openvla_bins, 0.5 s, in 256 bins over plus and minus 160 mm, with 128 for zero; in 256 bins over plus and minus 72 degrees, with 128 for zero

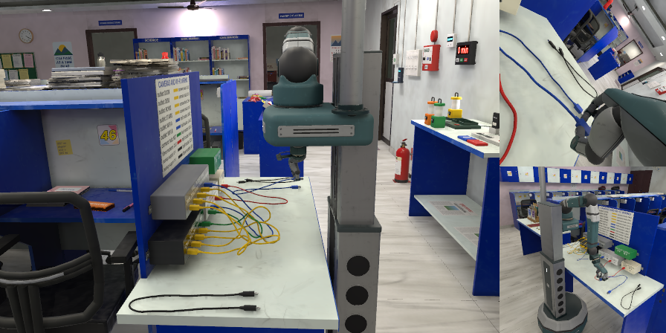R 198 60 1734, 17 95 27, -7 -26 96, 3, tips 18 33 107, 19 59 108, 6 45 63. Base. Camera 546, -3 -97 -24

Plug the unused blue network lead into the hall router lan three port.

123 149 38 136 134 133 0 128 128 128 128 128 128 128 128 128 128 128 128
